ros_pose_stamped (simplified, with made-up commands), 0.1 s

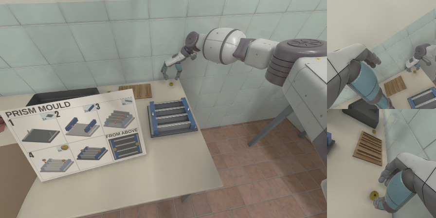R 902 -211 70, -1 0 -100, 35 94 0, 44, tips 21 26 153, 30 90 155, 6 90 154. L 664 -72 589, 0 0 -100, -100 0 0, 119, tips 22 14 152, 30 -130 154, 6 -130 154. Base. Head -11 49. Camera 203 -15 576, 65 -13 -75, -20 -98 0
right_pose: {position: {x: 0.9025, y: -0.2111, z: 0.0704}, orientation: {x: -0.175, y: -0.984, z: 0.000, w: 0.004}}
right_gripper: {position: 0.0439}
right_thumb: {thumb_x: 0.0215, thumb_y: 0.0261, thumb_z: 0.1529}
right_index: {index_x: 0.0298, index_y: 0.0904, index_z: 0.1545}
right_middle: {middle_x: 0.0062, middle_y: 0.0903, middle_z: 0.1544}
left_pose: {position: {x: 0.6642, y: -0.0719, z: 0.5885}, orientation: {x: -0.707, y: 0.707, z: -0.001, w: 0.001}}
left_gripper: {position: 0.1190}
left_thumb: {thumb_x: 0.0215, thumb_y: 0.0136, thumb_z: 0.1519}
left_index: {index_x: 0.0299, index_y: -0.1296, index_z: 0.1536}
left_middle: {middle_x: 0.0058, middle_y: -0.1301, middle_z: 0.1545}
base: {forward: 0.0000, left: 0.0000, turn_left: 0.000}
head: {pan: -0.199, tilt: 0.852}

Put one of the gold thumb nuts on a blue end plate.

right_pose: {position: {x: 0.9023, y: -0.2120, z: 0.0564}, orientation: {x: -0.175, y: -0.985, z: 0.000, w: 0.005}}
right_gripper: {position: 0.0441}
right_thumb: {thumb_x: 0.0216, thumb_y: 0.0258, thumb_z: 0.1529}
right_middle: {middle_x: 0.0062, middle_y: 0.0904, middle_z: 0.1544}
left_pose: {position: {x: 0.6643, y: -0.0720, z: 0.5884}, orientation: {x: -0.707, y: 0.707, z: -0.001, w: 0.001}}
base: {forward: -0.0002, left: 0.0000, turn_left: 0.000}
head: {pan: -0.198, tilt: 0.853}
